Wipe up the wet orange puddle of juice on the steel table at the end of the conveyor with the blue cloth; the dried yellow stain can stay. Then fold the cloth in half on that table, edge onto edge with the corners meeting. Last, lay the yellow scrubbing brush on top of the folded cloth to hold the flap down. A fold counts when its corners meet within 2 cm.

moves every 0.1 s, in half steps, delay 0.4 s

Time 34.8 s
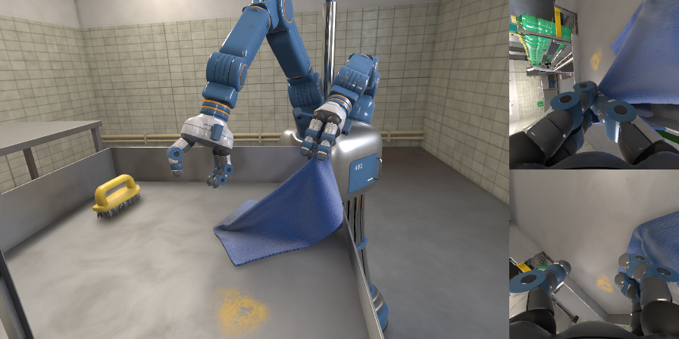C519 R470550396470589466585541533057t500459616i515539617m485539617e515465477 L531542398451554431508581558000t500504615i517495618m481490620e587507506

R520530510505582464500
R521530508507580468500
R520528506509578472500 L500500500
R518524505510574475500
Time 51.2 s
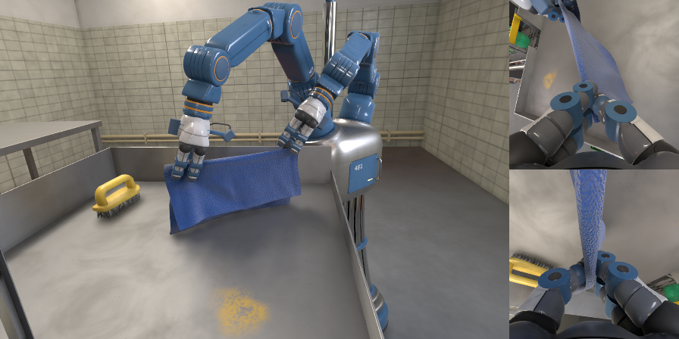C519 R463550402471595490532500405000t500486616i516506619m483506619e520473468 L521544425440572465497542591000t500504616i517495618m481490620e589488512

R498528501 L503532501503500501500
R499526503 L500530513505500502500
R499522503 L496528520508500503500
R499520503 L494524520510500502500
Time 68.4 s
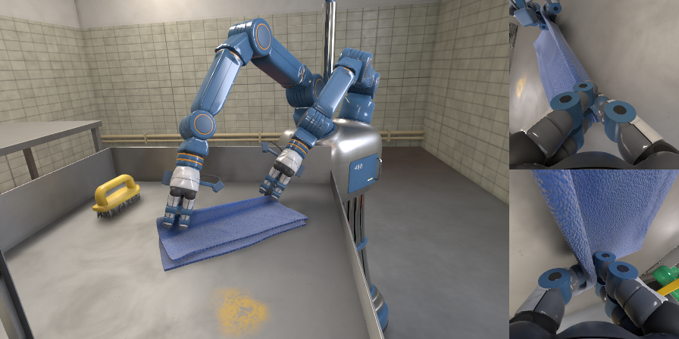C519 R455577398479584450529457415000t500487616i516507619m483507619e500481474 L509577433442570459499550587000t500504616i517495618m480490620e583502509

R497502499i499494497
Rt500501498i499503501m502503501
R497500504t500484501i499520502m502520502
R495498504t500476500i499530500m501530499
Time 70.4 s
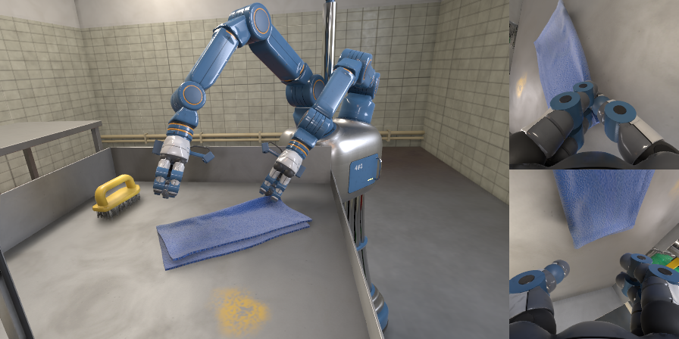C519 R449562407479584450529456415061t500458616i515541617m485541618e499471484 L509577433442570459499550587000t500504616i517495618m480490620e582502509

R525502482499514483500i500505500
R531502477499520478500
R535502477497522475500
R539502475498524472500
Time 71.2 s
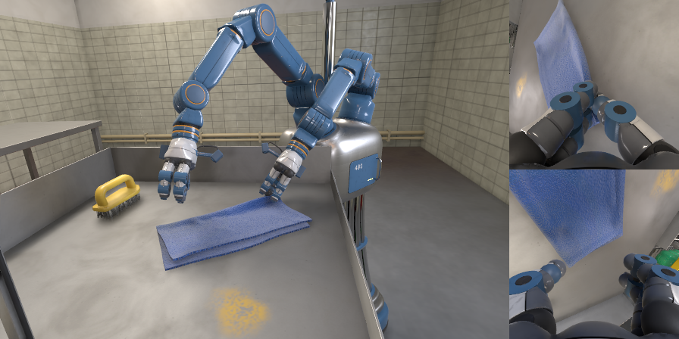C519 R457563402488586451504451413070t500453616i515545617m485545618e503472480 L509577433442570459499550587000t500504616i517495618m480490620e582502509

R537502476498522472500
R536502474498522472500
R536504474498524472500
R537504476499524474500
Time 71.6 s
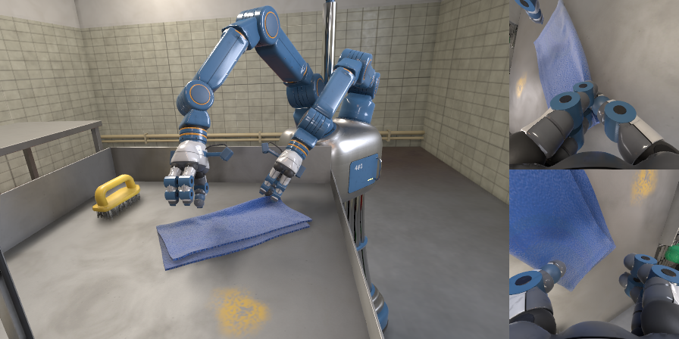C519 R466563396497587451478452415070t500453616i515546617m485545618e505474476 L509577433442570459499550587000t500504616i517495618m480490620e582502509

R535506477499524474500
R533508476496524473500
R529514477496522473500
R523520478498522472500
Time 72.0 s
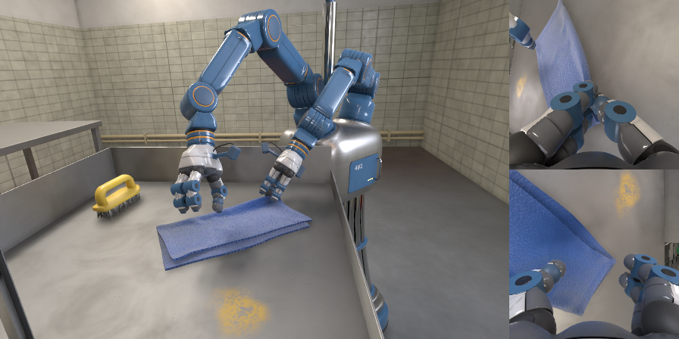C519 R474564390506586450454458422070t500453616i515546617m485545618e506476473 L509577433442570459499550587000t500504616i517495618m480490620e582502509

R517526481498524472500
R514530482497524475500
R510534484497522475500
R507534486498520477500
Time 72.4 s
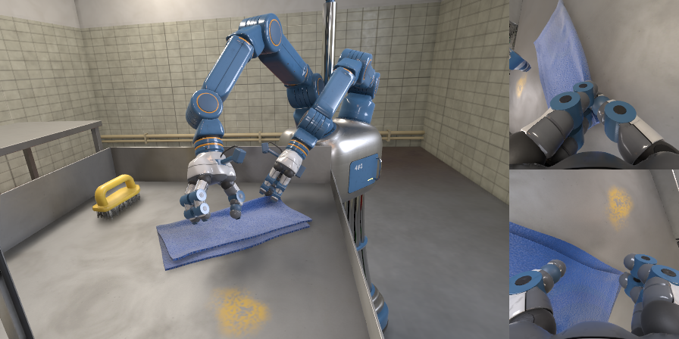C519 R481567385514583446433468433070t500453616i515546617m485545618e506479471 L509577433442570459499550587000t500504616i517495618m480490620e582502509

R504526489499516483500
R504518494498510487500
hold
hold
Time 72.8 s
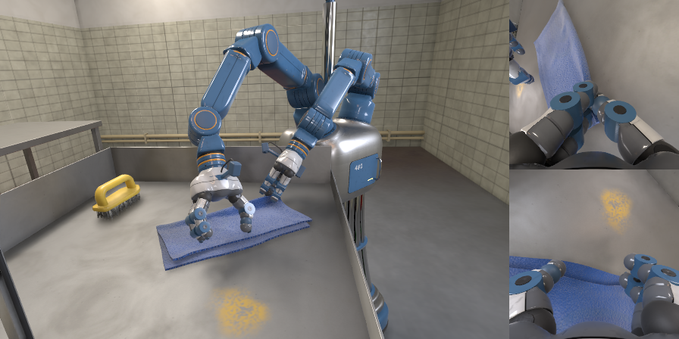C519 R484574381521579442417483447070t500453616i515546617m485545618e504486468 L509577433442570459499550587000t500504616i517495618m480490620e582502509

hold
hold
R499510503
R499520503
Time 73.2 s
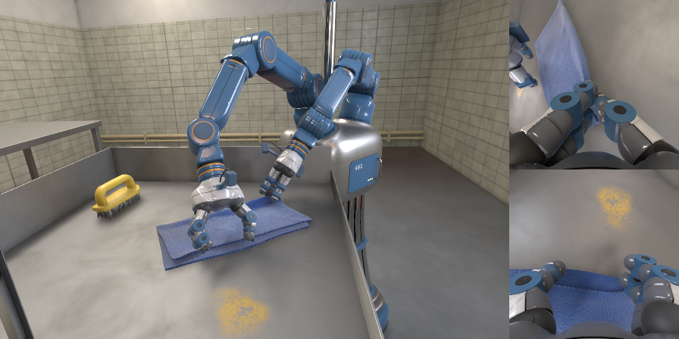C519 R484577379523577440413489453070t500453616i515546617m485545618e502490467 L509577433442570459499550587000t500504616i517495618m480490620e582502509

R499522503500502500500
R499518503
R499512503
hold
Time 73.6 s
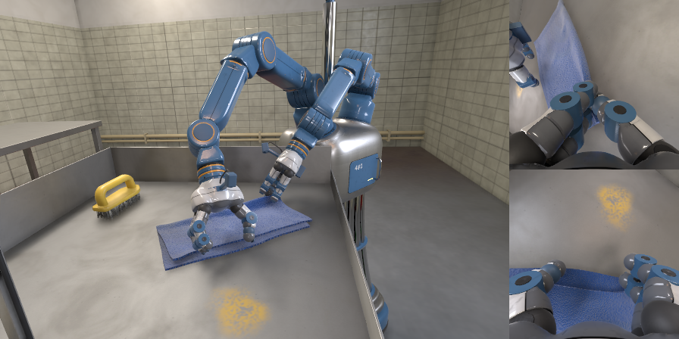C519 R484578379523577440413489452070t500453616i515546617m485545618e502491467 L509577433442570459499550587000t500504616i517495618m480490620e582502509

hold
Rt500499500 L495502494
Rm499501499 L488500488
L482500484
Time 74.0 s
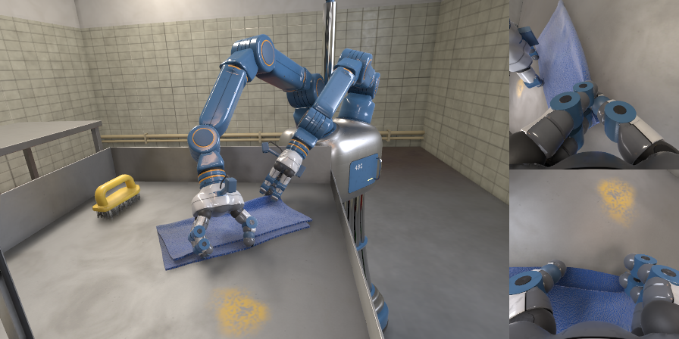C519 R484581380523576439412489453070t500453616i515546617m485546618e501493467 L509577433442570459499550587000t500504616i517495618m480490620e582502509

L478500482
L479500479
Rt500499500 L479500483
hold
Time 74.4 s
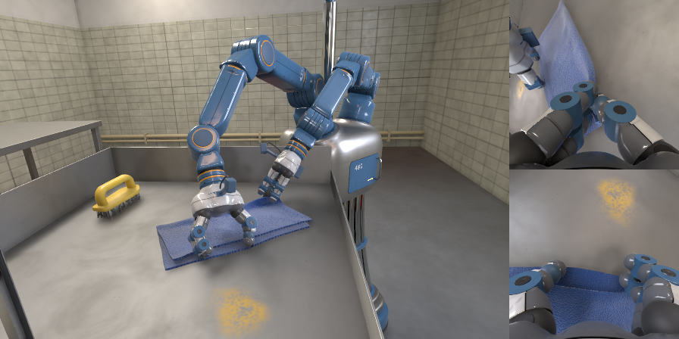C519 R484581380523576439412489453070t500453616i515546617m485546617e501493467 L507577431442570459499550587000t500504616i517495618m480490620e581504509

L495500498
Rm499500501
hold
L502500499
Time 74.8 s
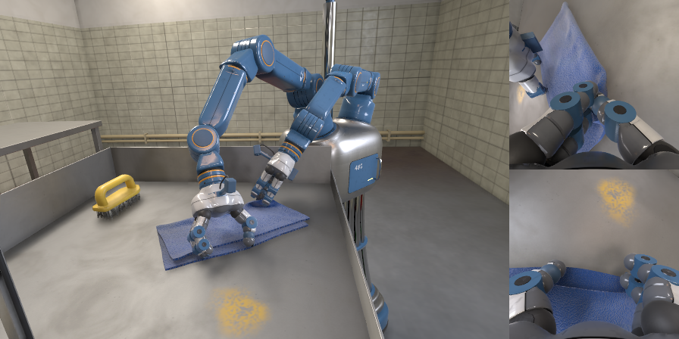C519 R484581380523576440412490453071t500453616i515546617m485546617e501493467 L503577427442570459499550587000t500504616i517495618m480490620e576513510

L509502500
L517502503
L524504504
Rt500498501 L529504504e518470496
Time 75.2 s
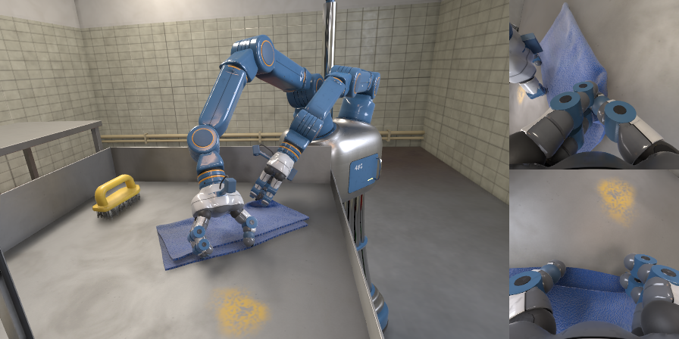C519 R484581380523576440412489453071t500453616i515546617m485546617e501493467 L503577427442570459499550587000t500504616i517495618m480490620e575514511

L527504505e518474496
L521502503
L512502501
L503500501
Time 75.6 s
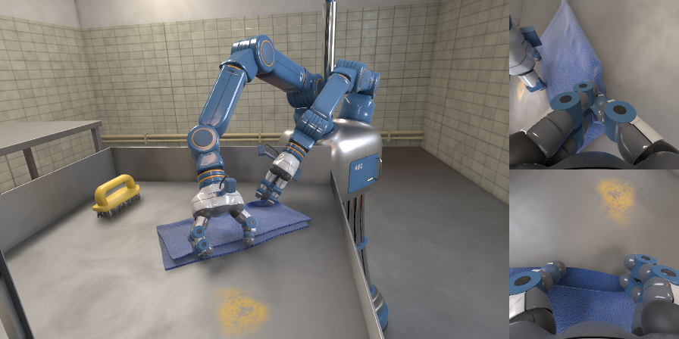C519 R484581380523576439412489453071t500453616i515546617m485546618e501493467 L507578428442570459499550587000t500504616i517495618m480490620e578510509

hold
hold
hold
Rt500499500m499501500 L500498500
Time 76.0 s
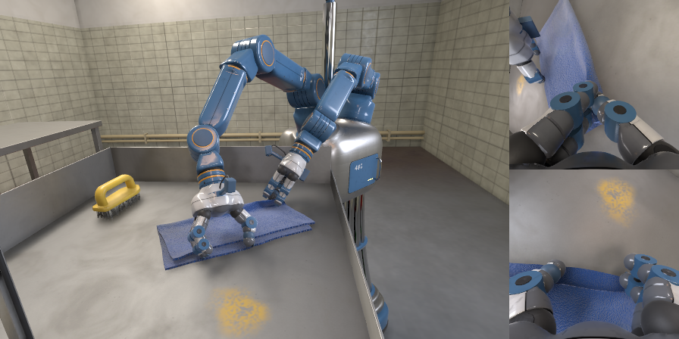C519 R484581380523576440412489453071t500452616i515546617m485546618e501493467 L511578429442570459499550587000t500504616i517495618m480490620e582506509

L499498503t500501499i498499500m504505497
L497496504t500515502i498484502m504490500
L497496504t500526501i498476500m505480498
L497496504t500529500i499475499m505478498
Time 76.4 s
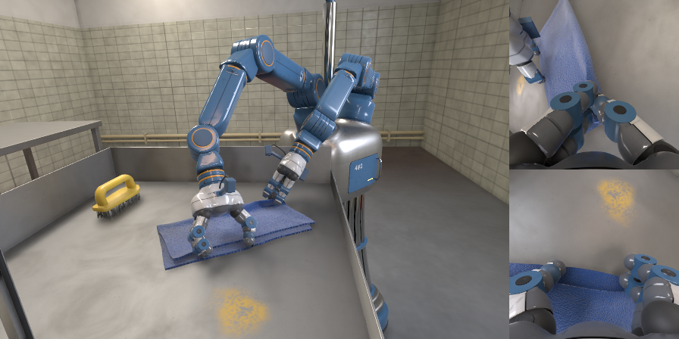C519 R484581380523576440412489453071t500452616i515546617m485546618e501493467 L511578429442570459499550587000t500504616i517495618m480490620e582505509

R500508500 L498494505m502483499
R500498500t500499499 L498480505t500511499i500488499m500489499
R500486500 L500464504
R496478500499502503500 L507454506503498501500t500501500m500497499
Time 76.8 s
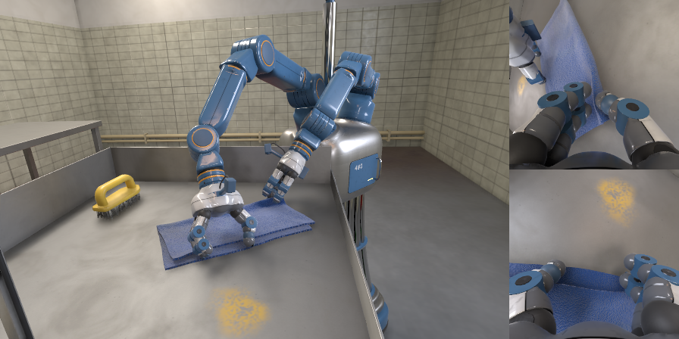C519 R484581380523576440412489453071t500453616i515546617m485546618e501493467 L511577430442570459499550587012t500518617i515484619m484483619e582504509

R492474502499506503500 L516452506508496503500
R486482502498514505500t500501500m501500500 L527460505516490506500
R480494500498522505500 L536470501525482510500
R479498499498524505500 L539476499527480511500
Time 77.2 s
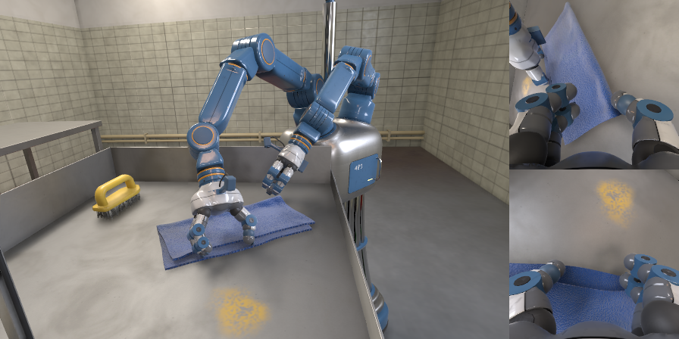C519 R484580380523577440412489453071t500452616i515546617m484546618e501492467 L511573431442570459499550587040t500533616i515470617m485470618e582500510

R480500500498522505500 L542478500527482511500
R486502502497516504500 L546478498528482513500
R489506501499512503500 L546478498530480512500
R492512502 L544480499527482511500
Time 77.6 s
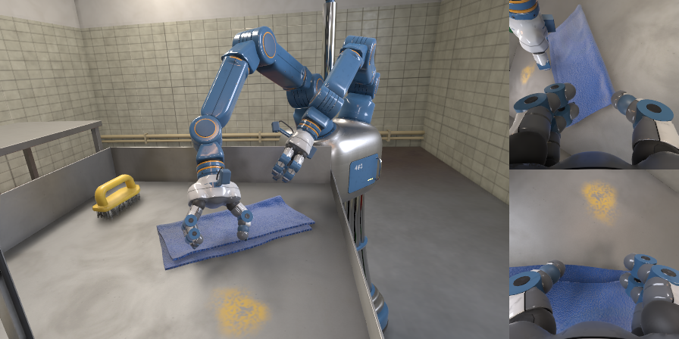C519 R480576380512576437407485465071t500452615i515546617m485546618e502488468 L517563432442572463487537592042t500533616i515468617m485468617e586492511

R496516500 L539482499525484510500
R496518500 L529486500519488507500
R500516500 L518490500512492506500
R500510500498500501500 L509496500505496502500
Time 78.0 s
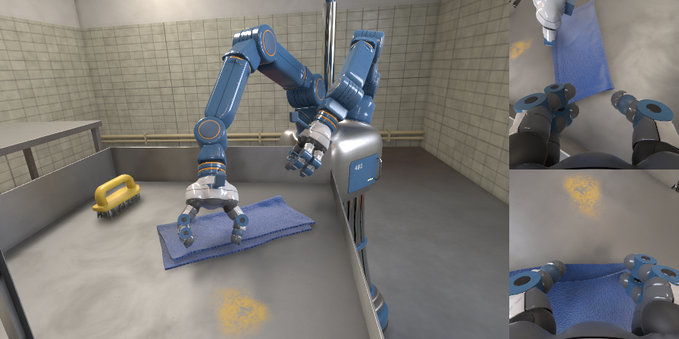C519 R478577380503576435405483476071t500453615i515546617m485546618e503486469 L527558431440574471471514595042t500533616i515468617m485468617e592488511

Rt500500501 L503498501
R498506501
Rt500499501
hold
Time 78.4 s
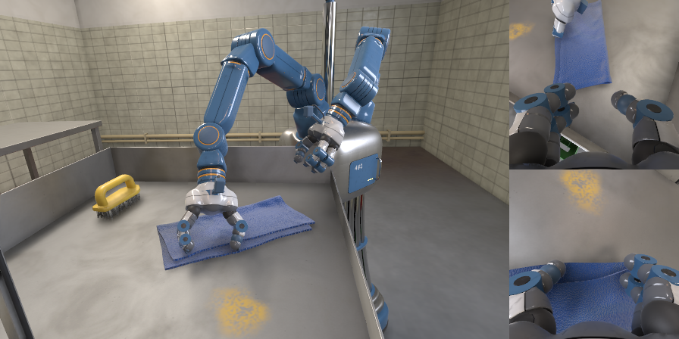C519 R477580380503576435404483476071t500453615i515546617m485546618e501489468 L533556431438574475462500593042t500533616i515468617m485468617e596486510

hold
R496508497502496499500t500493500i500506500m500505500
R495508494503490496500t500491500i500507500m500507500
R493508494503490496500t500490500
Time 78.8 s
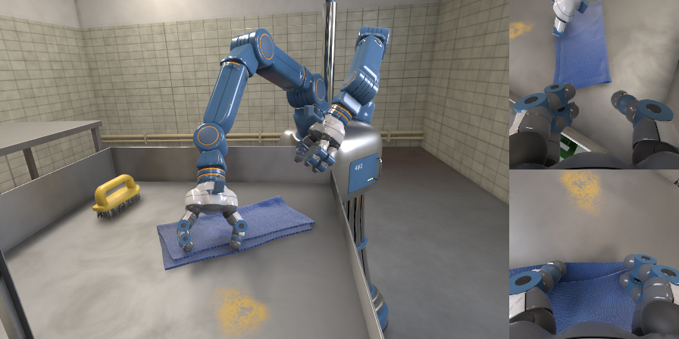C519 R477580380503575434404483476071t500453616i515546617m485546618e501489469 L533556432438574475462500593042t500533616i515468617m485468617e596486510

R496508495502492499500t500491500
R496506497500494500500t500494499
R496506497501494502500t500496499
Ri500499500
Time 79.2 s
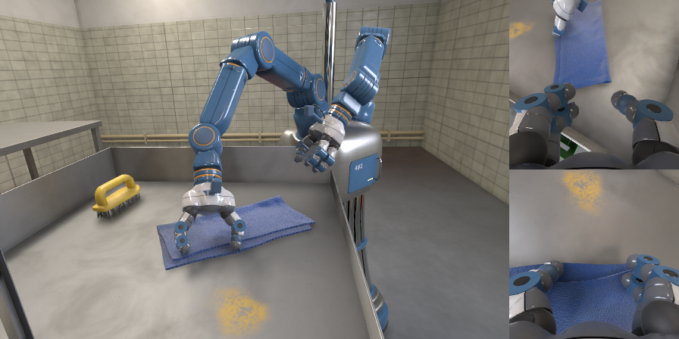C519 R476580379508576435405486472080t500448616i515550617m485550618e501491468 L533556431438574475462501593042t500533616i515468617m485468617e596486510

R500506500t500504501i500496500m500497500
Rt500509501i500494500m500494500
Rt500510501i500493500m500493500
hold
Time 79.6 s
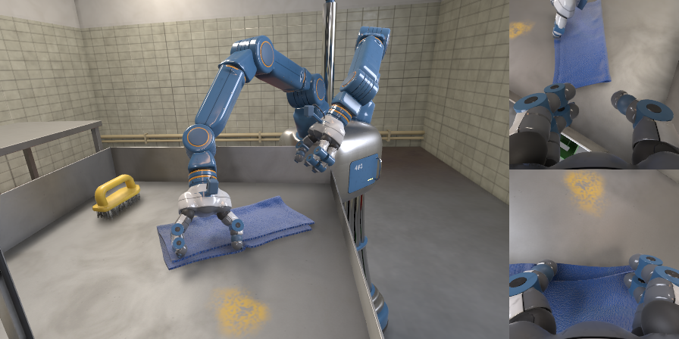C519 R475580378511576436406487468088t500442616i515552617m485552618e501493467 L533556431438574475462501593042t500533616i515468617m485468617e596486510

Ri500496500
Rt500503500i500497500m499497500
Ri500497500m499497500
hold
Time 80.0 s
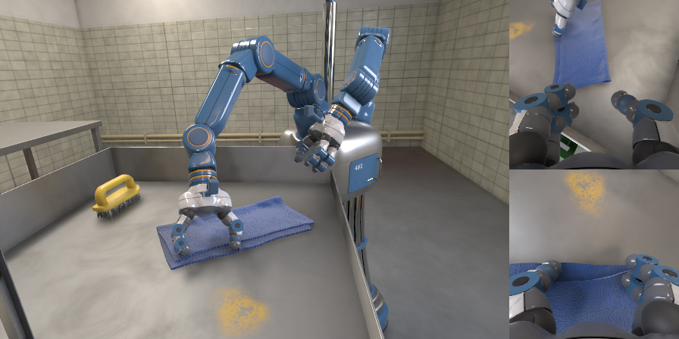C519 R475580379511576436406487468076t500448616i515547617m485548618e501493467 L533556432438574475462501593042t500533616i515468617m485468617e596486510

hold
hold
hold
hold
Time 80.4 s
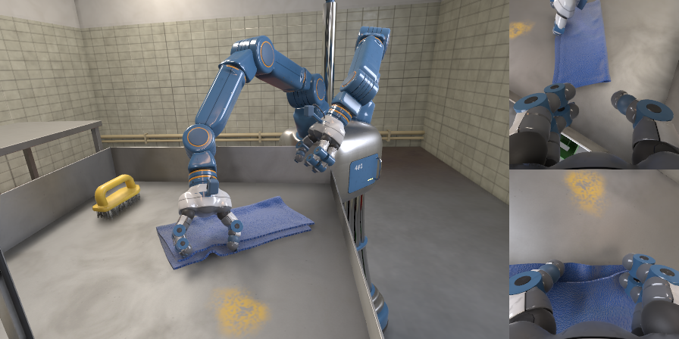C519 R475580378511576436406486468071t500451616i515543617m485545618e501493467 L533556431438574475462501593042t500533616i515468617m485468617e596486510

R498500501502500490500
R497496499506500480500
R496496495505500482500
R495498494502500490500t500499500i500505500m499503500 L500500500
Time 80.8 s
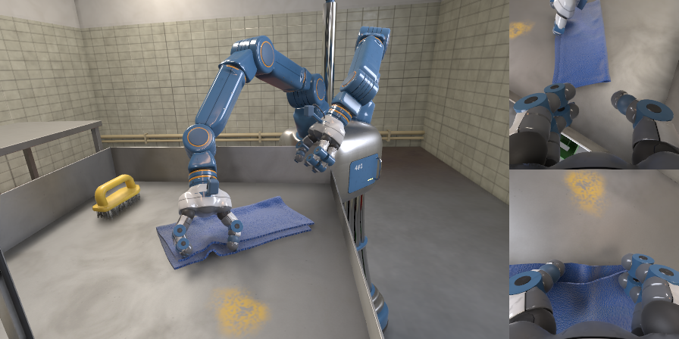C519 R475580378511576436406486468070t500452616i515543617m485545618e501493467 L533556431438574475462501593042t500533616i515468617m485468617e596486510

R493500490t500494500i500510500m499510500
R492502488m498512500
Rm498511499
Rm498508499
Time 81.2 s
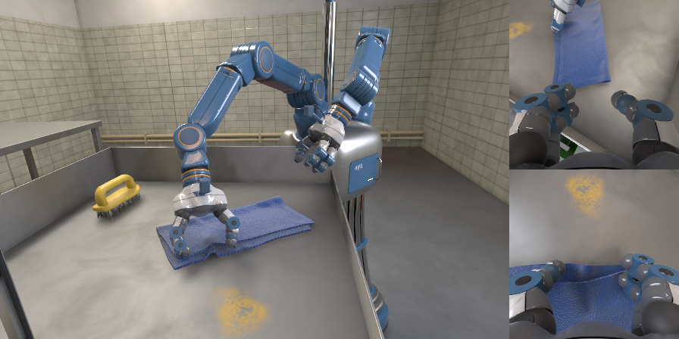C519 R474580378519576438405497468069t500452616i515543617m486544617e500496466 L533556431438574475462501593042t500533616i515468617m485468617e596486510

R500500500
hold
Rm498501500
Rm498500500
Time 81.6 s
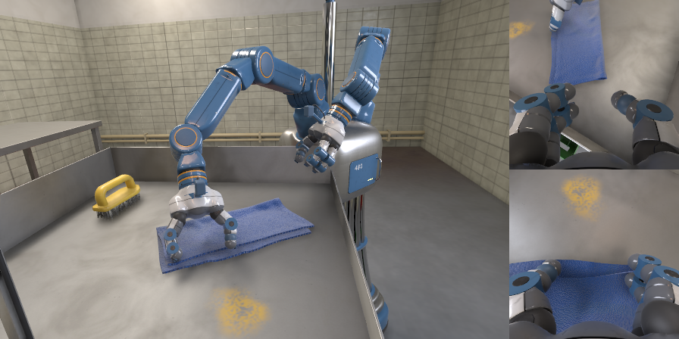C519 R473580376520576438405498468082t500447616i515551617m486553617e500499465 L533556431438574475462500593042t500533616i515468617m485468617e596486510

Rm498499500
R500502496502508499500m498498500
R501504493502518499500m498497501
R503504492499518503500m498497501
